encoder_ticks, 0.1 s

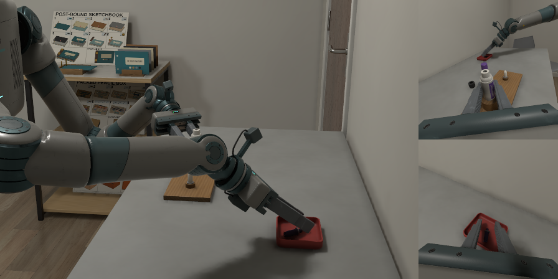R joints 70 53 -81 87 -125 33 29, 827 -339 817, 75 25 -61, 32 -95 0, 38. L joints 19 15 -20 119 53 -64 158, 604 -6 844, 49 -80 -34, -86 -52 0, 30. Torso joints 609. Base. Camera 678 -1363 1312, -3 95 -31, 100 4 0
2841,2653,1127,3042,628,2422,2377,38,2267,2221,1817,3407,2656,1315,3849,30,609,0,0,2048

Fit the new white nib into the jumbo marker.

2866,2665,1138,3077,643,2464,2381,38,2266,2220,1817,3405,2656,1316,3848,0,609,0,0,2048
